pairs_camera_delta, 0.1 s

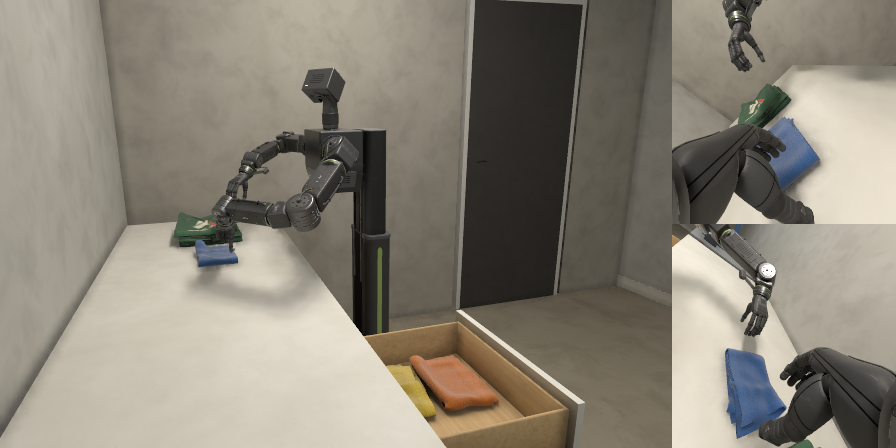R -409 -104 1963, -8 100 6, -44 2 -90, 53, tips 13 7 105, 18 72 105, 3 73 105, -10 73 102, -24 75 92. L -388 76 1702, -2 93 37, 29 36 -89, 70, tips 13 2 105, 18 -81 105, 4 -81 105, -10 -82 102, -24 -81 89. Base. Camera 1372, -2 -97 -24

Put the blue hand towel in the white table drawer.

R: position x=+0 y=+0 z=+0 grip=+1 thumb thumb_x=+0 thumb_y=+0 thumb_z=+0 index index_x=+0 index_y=+0 index_z=+0 middle middle_x=+0 middle_y=+0 middle_z=+0 ring ring_x=+0 ring_y=+0 ring_z=+0 little little_x=+0 little_y=+0 little_z=+0 | L: position x=-41 y=+0 z=+31 rotation rx=+0.5 ry=-0.1 rz=+0.7 grip=+1 thumb thumb_x=+0 thumb_y=+0 thumb_z=+0 index index_x=+0 index_y=+0 index_z=+0 middle middle_x=+0 middle_y=+0 middle_z=+0 ring ring_x=+0 ring_y=+0 ring_z=+0 little little_x=+0 little_y=+0 little_z=+0 | base forward=+0 left=+0 turn_left=+0.0
